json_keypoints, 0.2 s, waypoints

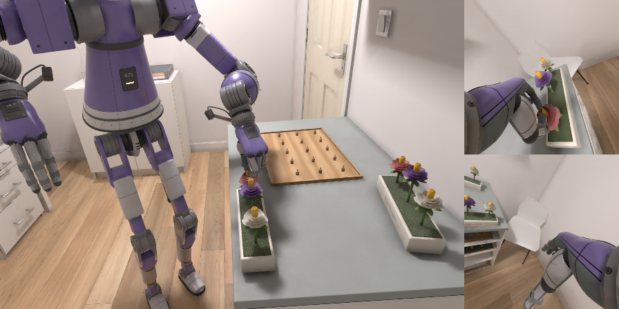R 379 -302 273, 0 0 -100, 100 0 0, 96, tips 15 -12 123, 21 106 124, 4 106 125, -13 107 122. L 476 130 117, 1 0 -100, -97 25 -1, 3, tips 18 -33 107, 19 -58 108, 7 -45 63, -11 -43 55. Base. Camera 994 -301 542, -72 52 -47, 61 79 -6
{"right": {"points": [378.8, -302.3, 393.0, 320.9, -302.2, 273.0, 436.9, -302.3, 273.1], "thumb": [14.9, -12.0, 123.1], "index": [21.1, 105.6, 124.2], "middle": [3.9, 106.3, 125.3], "ring": [-12.5, 106.7, 121.6]}, "left": {"points": [474.8, 130.1, 236.6, 465.0, 133.0, 116.5, 487.3, 127.4, 116.7], "thumb": [18.2, -33.1, 106.6], "index": [18.7, -57.6, 108.4], "middle": [6.6, -44.6, 62.5], "ring": [-10.7, -43.3, 55.3]}, "base": [0.0, 0.0, 0.000]}

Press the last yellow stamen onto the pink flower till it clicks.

{"right": {"points": [379.2, -302.0, 392.9, 321.2, -302.0, 272.9, 437.2, -302.0, 272.9]}, "left": {"points": [475.5, 130.5, 236.3, 464.3, 133.8, 116.2, 489.0, 127.6, 116.4], "thumb": [18.0, -31.6, 106.5], "index": [18.7, -59.6, 108.4], "middle": [6.6, -44.6, 62.4]}}
